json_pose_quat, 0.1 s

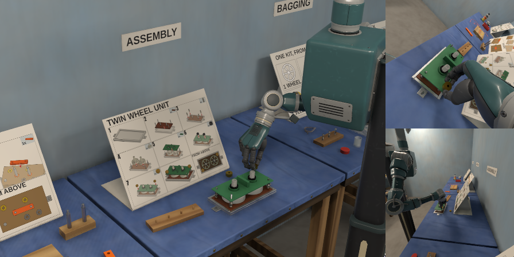R 322 -142 77, 1 0 -100, 18 98 0, 18, tips 15 30 124, 24 63 126, 6 62 125, -10 43 56, -22 42 51. Base. Camera -258 1300 980, 44 -78 -45, -87 -50 1
{"arm": {"position": [0.322, -0.142, 0.077], "rotation": [0.003, 0.092, 0.996, 0.000], "gripper": 0.018, "thumb": [0.015, 0.030, 0.124], "index": [0.024, 0.063, 0.126], "middle": [0.006, 0.062, 0.125], "ring": [-0.010, 0.043, 0.056], "little": [-0.022, 0.042, 0.051]}, "base": [0.000, 0.000, 0.000]}

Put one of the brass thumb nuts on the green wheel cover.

{"arm": {"position": [0.322, -0.142, 0.071], "gripper": 0.003, "thumb": [0.016, 0.041, 0.121], "index": [0.023, 0.056, 0.124], "middle": [0.006, 0.058, 0.123]}}
